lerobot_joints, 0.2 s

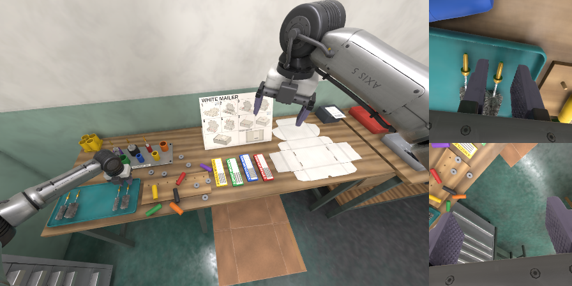R joints 110 5 -87 61 -75 103 -121, 582 19 491, 0 0 -100, 0 -100 0, 94. L joints -8 69 -9 95 67 -77 -137, 364 565 50, -1 0 -100, 57 -82 0, 28. Torso joints 395. Camera 230 33 741, 59 27 -76, 42 -91 0
{"right_j1.pos": 109.6, "right_j2.pos": 4.9, "right_j3.pos": -86.7, "right_j4.pos": 61.4, "right_j5.pos": -74.9, "right_j6.pos": 103.4, "right_j7.pos": -121.1, "right_grip.pos": 100, "left_j1.pos": -7.8, "left_j2.pos": 69.2, "left_j3.pos": -8.8, "left_j4.pos": 95.4, "left_j5.pos": 67.4, "left_j6.pos": -76.5, "left_j7.pos": -136.9, "left_grip.pos": 30, "t1.pos": 395.2}

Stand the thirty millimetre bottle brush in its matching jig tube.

{"right_j1.pos": 109.6, "right_j2.pos": 4.9, "right_j3.pos": -86.7, "right_j4.pos": 61.5, "right_j5.pos": -74.9, "right_j6.pos": 103.4, "right_j7.pos": -121.1, "right_grip.pos": 100, "left_j1.pos": -6.8, "left_j2.pos": 67.3, "left_j3.pos": -10.5, "left_j4.pos": 93.5, "left_j5.pos": 65.5, "left_j6.pos": -75.3, "left_j7.pos": -137.8, "left_grip.pos": 30, "t1.pos": 395.2}
